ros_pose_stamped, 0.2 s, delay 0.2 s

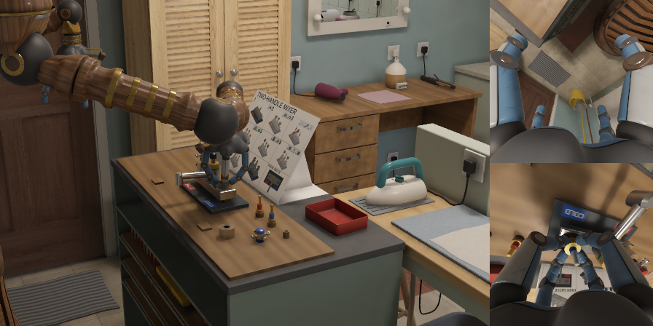R 660 -27 101, 0 17 -99, 43 89 15, 27, tips 0 -21 178, 24 2 178, 0 26 180, -23 1 178. L 342 487 283, 0 0 -100, 0 -100 0, 195, tips 0 110 179, 110 0 179, 0 -110 179, -110 0 179. Base. Camera -132 -1830 884, 40 85 -35, 90 -43 -1
right_pose: {position: {x: 0.6602, y: -0.0271, z: 0.1013}, orientation: {x: -0.217, y: -0.972, z: -0.082, w: 0.020}}
right_gripper: {position: 0.0267}
right_thumb: {thumb_x: 0.0000, thumb_y: -0.0208, thumb_z: 0.1783}
right_index: {index_x: 0.0239, index_y: 0.0016, index_z: 0.1784}
right_middle: {middle_x: 0.0000, middle_y: 0.0255, middle_z: 0.1802}
right_ring: {ring_x: -0.0226, ring_y: 0.0012, ring_z: 0.1780}
left_pose: {position: {x: 0.3422, y: 0.4867, z: 0.2828}, orientation: {x: 1.000, y: 0.000, z: -0.001, w: 0.001}}
left_gripper: {position: 0.1954}
left_thumb: {thumb_x: 0.0000, thumb_y: 0.1097, thumb_z: 0.1788}
left_index: {index_x: 0.1098, index_y: 0.0000, index_z: 0.1788}
left_middle: {middle_x: 0.0000, middle_y: -0.1098, middle_z: 0.1788}
left_ring: {ring_x: -0.1098, ring_y: 0.0000, ring_z: 0.1788}
base: {forward: 0.0000, left: 0.0000, turn_left: 0.000}

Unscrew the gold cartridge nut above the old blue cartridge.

right_pose: {position: {x: 0.6613, y: -0.0272, z: 0.1015}, orientation: {x: 0.173, y: -0.981, z: -0.085, w: -0.016}}
right_gripper: {position: 0.0117}
right_thumb: {thumb_x: 0.0000, thumb_y: -0.0074, thumb_z: 0.1713}
right_index: {index_x: 0.0035, index_y: 0.0008, index_z: 0.1669}
right_middle: {middle_x: -0.0012, middle_y: 0.0011, middle_z: 0.1668}
right_ring: {ring_x: -0.0039, ring_y: -0.0008, ring_z: 0.1683}
left_pose: {position: {x: 0.3423, y: 0.4865, z: 0.2829}, orientation: {x: 1.000, y: 0.000, z: -0.001, w: 0.001}}
base: {forward: 0.0000, left: 0.0001, turn_left: 0.000}
